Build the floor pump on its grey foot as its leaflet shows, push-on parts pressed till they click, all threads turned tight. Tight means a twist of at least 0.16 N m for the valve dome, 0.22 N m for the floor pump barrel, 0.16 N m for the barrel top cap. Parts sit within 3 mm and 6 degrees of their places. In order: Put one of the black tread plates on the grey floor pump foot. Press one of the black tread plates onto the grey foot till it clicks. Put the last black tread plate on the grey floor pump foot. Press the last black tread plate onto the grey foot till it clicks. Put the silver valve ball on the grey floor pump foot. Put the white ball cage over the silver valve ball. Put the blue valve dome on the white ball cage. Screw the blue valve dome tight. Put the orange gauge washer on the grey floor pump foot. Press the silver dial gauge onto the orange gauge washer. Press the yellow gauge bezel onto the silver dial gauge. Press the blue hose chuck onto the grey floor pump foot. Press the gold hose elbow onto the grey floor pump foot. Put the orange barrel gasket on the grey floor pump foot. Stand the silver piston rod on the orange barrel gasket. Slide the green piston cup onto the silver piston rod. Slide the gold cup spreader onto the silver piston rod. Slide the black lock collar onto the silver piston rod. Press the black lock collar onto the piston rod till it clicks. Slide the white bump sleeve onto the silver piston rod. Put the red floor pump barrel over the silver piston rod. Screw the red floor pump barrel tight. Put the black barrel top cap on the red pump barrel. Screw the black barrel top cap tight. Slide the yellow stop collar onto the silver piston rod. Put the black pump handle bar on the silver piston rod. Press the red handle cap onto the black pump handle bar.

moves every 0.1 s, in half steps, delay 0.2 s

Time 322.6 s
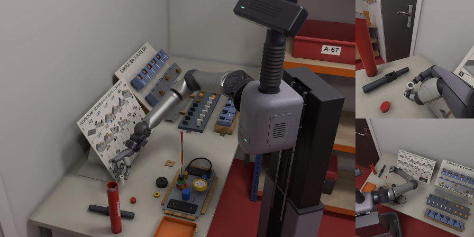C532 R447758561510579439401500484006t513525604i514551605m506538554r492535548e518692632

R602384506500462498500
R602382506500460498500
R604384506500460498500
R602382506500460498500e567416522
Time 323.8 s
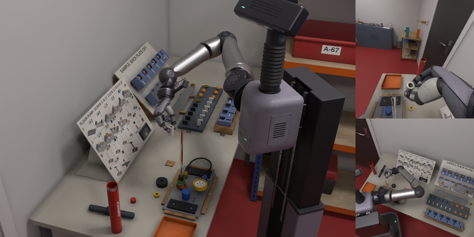C532 R495705566543580458428502431006t513525604i513551605m506538554r492535548e549656645

R526504501500488498500
R512510499
R504506498
hold
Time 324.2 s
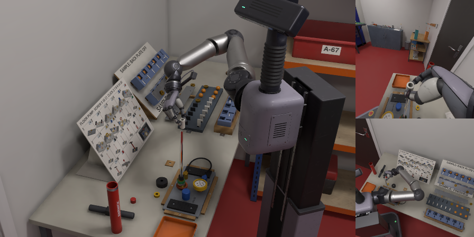C532 R503700567547580462435503424006t514525604i513551606m506538554r492535548e555654644

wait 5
R498500498
hold
hold
hold
hold
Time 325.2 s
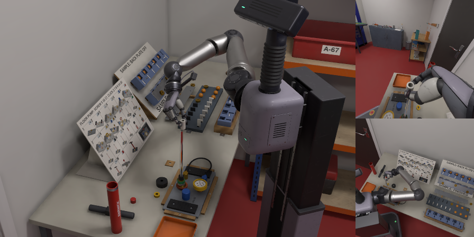C532 R503701567548579463436503423006t514525604i513551606m506538554r492535548e555655644

R498500496
R496502494496500502500
R494502492496500504500
R492502492494500504500
R494502494
hold
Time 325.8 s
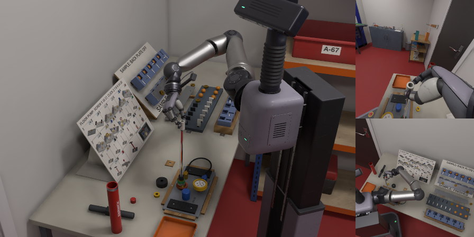C532 R503701567547579462436501423006t514525604i513551606m506538554r492535548e555655645

R498506498
R500508498e498492498
R500510498
R500510498
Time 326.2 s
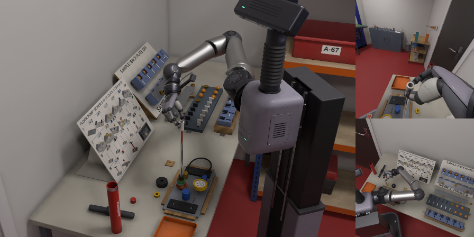C532 R502702566547579461436499423006t514525604i513551606m506538554r492535548e554656645

hold
R500506498t499506498
hold
hold
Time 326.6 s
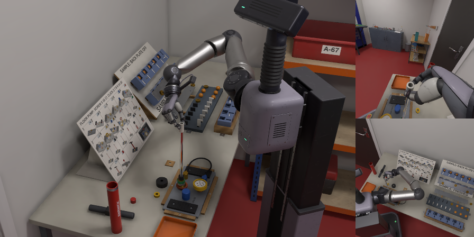C532 R502704566547579460436499423006t514525604i513551606m506538554r492535548e554655644

hold
hold
R500500498500500502500
R500504498
R500512498
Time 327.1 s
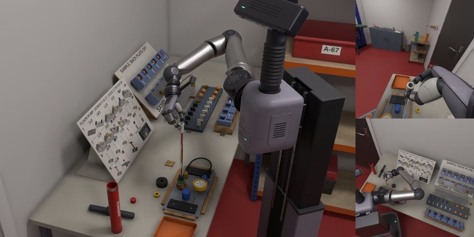C532 R502704566547579461436499423006t513525604i513551606m506538554r492535548e554655644

R500522498
R500538498
R500552498
R502570498
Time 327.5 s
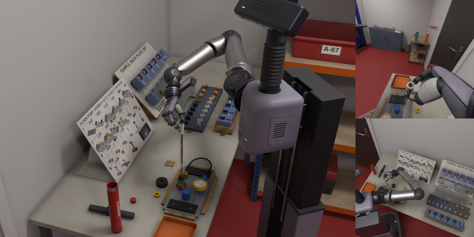C532 R502706566546579460436499423006t513525604i513551606m506538554r492535548e554655644

R500586498
R500602498
R502614498
R502620498
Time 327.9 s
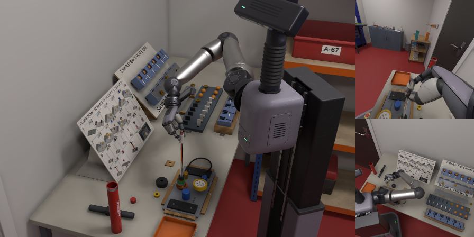C532 R502718566546579460436498423006t513525604i513551606m506538554r492535548e550657645

R502622500
R502618500
R502612500
R502596500
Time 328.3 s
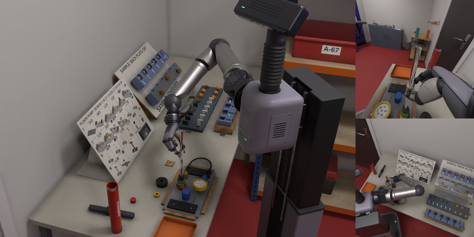C532 R502737566546579460436498423006t513526604i513551606m506538554r492535548e543664645

R502580500
R502558500
R502540498
R500524498
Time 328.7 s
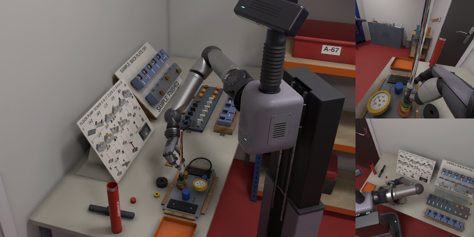C532 R503752567546579460436498423006t513526604i513551606m506538554r492535548e536671644

R500514498
hold
hold
hold
